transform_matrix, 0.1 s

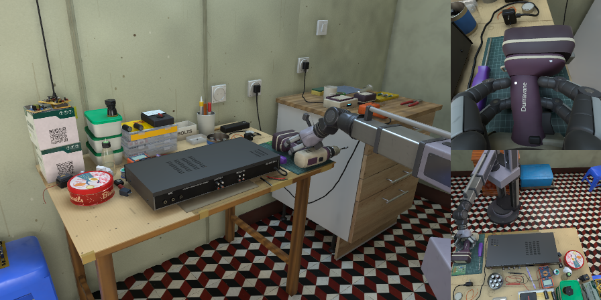R 755 486 30, 48 53 -70, 68 -73 -7, 38, tips 18 -29 131, 18 25 130, -18 26 130, -18 -26 131. Camera -523 563 541, 91 14 -38, 16 -99 1
matrix: 0.546 0.684 0.483 0.755 0.444 -0.726 0.525 0.486 0.710 -0.072 -0.701 0.030; gripper: 0.038; thumb: 0.018 -0.029 0.131; index: 0.018 0.025 0.130; middle: -0.018 0.026 0.130; ring: -0.018 -0.026 0.131

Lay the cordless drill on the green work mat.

matrix: 0.551 0.683 0.479 0.755 0.456 -0.727 0.513 0.485 0.699 -0.065 -0.713 0.033; gripper: 0.023; thumb: 0.019 -0.013 0.124; index: 0.018 0.001 0.117; middle: -0.017 0.004 0.117; ring: -0.017 -0.006 0.121
